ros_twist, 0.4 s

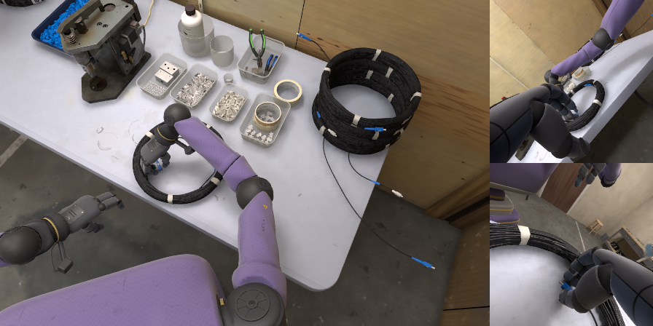R 607 -116 16, 0 1 -100, -20 98 1, 17, tips 17 24 106, 26 56 107, 7 56 107. L 452 13 134, 17 -25 -95, -53 79 -30, 54, tips 17 -5 106, 26 -75 107, 7 -75 107. Camera 120 -230 940, 41 -13 -90, -29 -96 1

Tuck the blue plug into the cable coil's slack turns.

right_twist: {linear: {x: -0.001, y: 0.000, z: -0.003}, angular: {x: 0.00, y: 0.00, z: 0.00}}
right_gripper: {position: 0.006}
right_thumb: {thumb_x: 0.000, thumb_y: 0.015, thumb_z: 0.000}
right_index: {index_x: 0.000, index_y: -0.012, index_z: 0.000}
right_middle: {middle_x: 0.000, middle_y: -0.012, middle_z: 0.000}
left_twist: {linear: {x: 0.000, y: 0.000, z: 0.000}, angular: {x: 0.00, y: 0.00, z: 0.00}}
left_gripper: {position: 0.054}
left_thumb: {thumb_x: 0.000, thumb_y: 0.000, thumb_z: 0.000}
left_index: {index_x: 0.000, index_y: 0.000, index_z: 0.000}
left_middle: {middle_x: 0.000, middle_y: 0.000, middle_z: 0.000}
